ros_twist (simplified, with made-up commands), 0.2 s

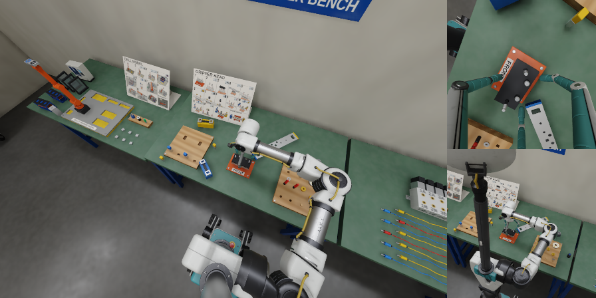R 534 88 82, -1 -1 -100, 100 1 -1, 95, tips 0 -56 200, 46 27 200, -45 27 200. Base. Camera 115 23 972, 43 19 -88, 41 -91 0

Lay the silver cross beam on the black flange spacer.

twist: {linear: {x: 0.000, y: 0.000, z: 0.000}, angular: {x: 0.00, y: 0.00, z: 0.00}}
gripper: {position: 0.094}
thumb: {thumb_x: 0.000, thumb_y: 0.012, thumb_z: 0.000}
index: {index_x: 0.000, index_y: 0.000, index_z: 0.000}
middle: {middle_x: 0.000, middle_y: 0.000, middle_z: 0.000}
cmd_vel: {linear: {x: 0.000, y: 0.000}, angular: {z: 0.00}}
